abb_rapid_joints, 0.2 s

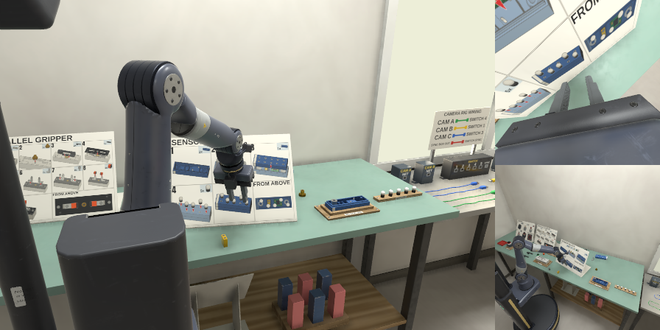R joints 42 19 97 3 43 -10, 405 -302 113, 29 -21 -93, -56 -83 1, 32. Torso joints 428. Base. Camera -549 -29 586, 89 -28 -35, -31 -95 -1
MoveAbsJ [42.4,18.9,97.3,3.4,42.9,-10.3], vmax, fine, tool0;
g_MoveTo 32.4;
Set_torso [428.0];
Set_base [0.0,0.0,0.0];

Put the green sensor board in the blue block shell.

MoveAbsJ [35.8,15.7,101.7,1.5,42.7,-5.4], vmax, fine, tool0;
Set_base [0.1,0.0,0.0];
